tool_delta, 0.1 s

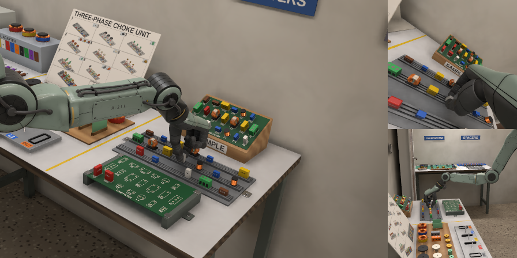R 42 590 1021, 3 100 3, 65 -4 76, 0, tips 20 42 148, 22 66 150, 8 52 86, -13 48 76. Base. Camera 628, 5 45 89, 99 -12 0

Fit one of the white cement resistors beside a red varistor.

R500499494t502516495i503483493m500500496r500500498 B500500500
